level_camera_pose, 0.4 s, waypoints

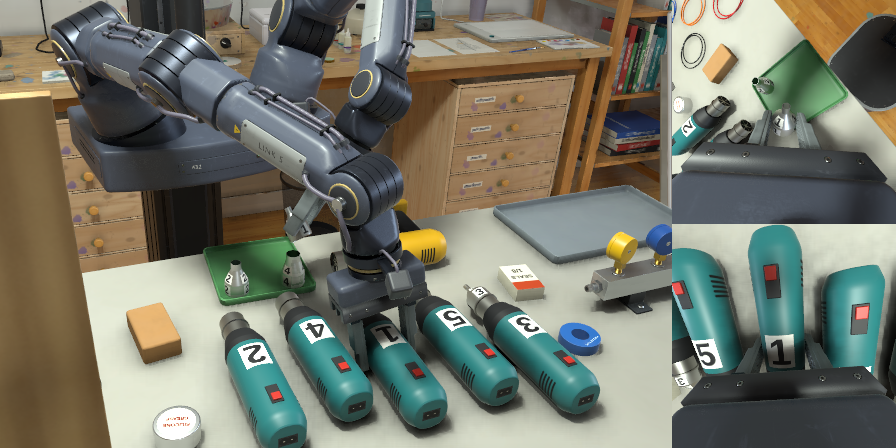R 83 548 670, 17 98 -6, -92 14 -37, 55. L -38 483 876, -50 85 -18, 29 35 89, 35. Camera 574, 2 48 88, 100 -4 0
R521637418517598494408514463055 L490621469450585482529535589035

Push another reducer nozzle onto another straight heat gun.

R521637417518598494408514463040 L495622460476594476564534569020
